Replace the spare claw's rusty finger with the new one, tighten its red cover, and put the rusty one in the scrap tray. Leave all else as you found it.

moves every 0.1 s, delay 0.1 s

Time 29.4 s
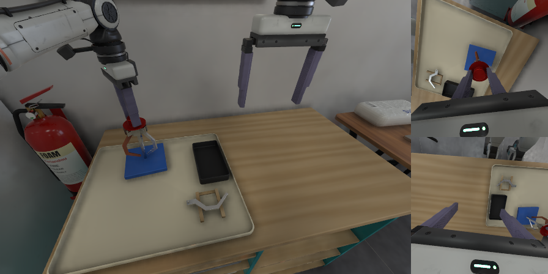C539 R540550346500600500401500488128e589496290 L446573361500600500444500583043e421519291

L500499500500555500500
L500500500500555501500
L501501500500555500500e500500499
L500500500500554500500
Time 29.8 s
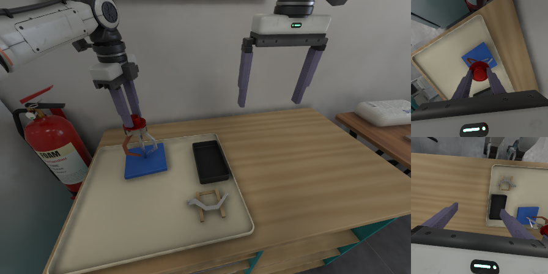C539 R540550346500600500401500488128e589496290 L446573360500600500534500594043e421519291

L500499500501550500500
L500500500500532500500
L500500500500511500500
L500500500
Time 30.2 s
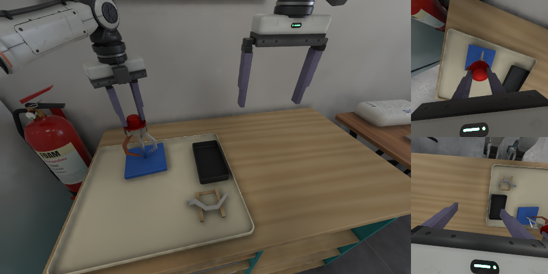C539 R540550346500600500401500488128e589496290 L446573360500600500581500559043e421520291

hold
L500500500500499500460
L500500500500500500460
L500500500500500500460
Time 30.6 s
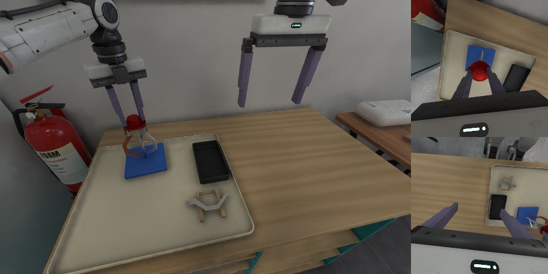C539 R540550346500600500401500488128e589496290 L446573360500600500581500559043e420520291

hold
L500500500500500500460
hold
L500500500500496500500
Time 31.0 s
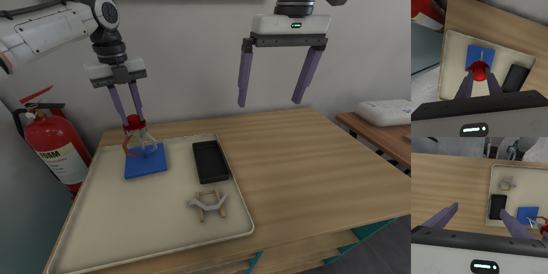C539 R540550346500600500401500488128e589496290 L446573361500600500581500559035e420520291

L500500500500477500500
L499500500500456500500e501496500
L499500500500447500500
L499500500500445500500
